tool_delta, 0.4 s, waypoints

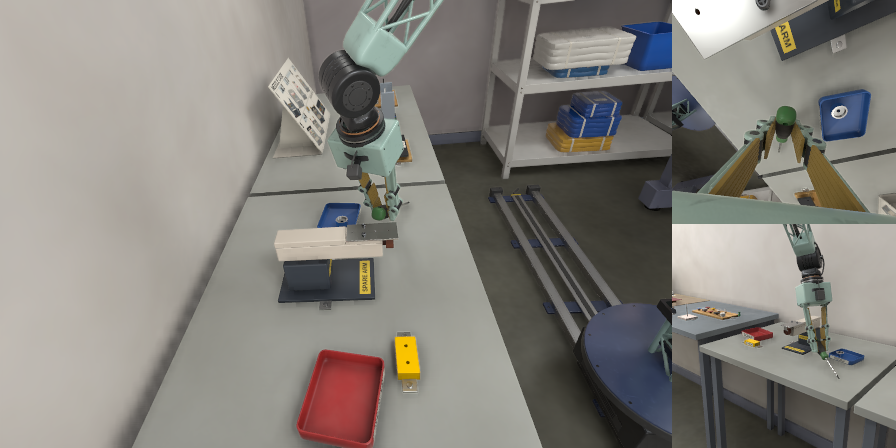R 61 494 734, 17 94 28, -84 0 54, 31. Camera 570, -7 58 81, 99 11 0

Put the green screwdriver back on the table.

R523500535501519500498
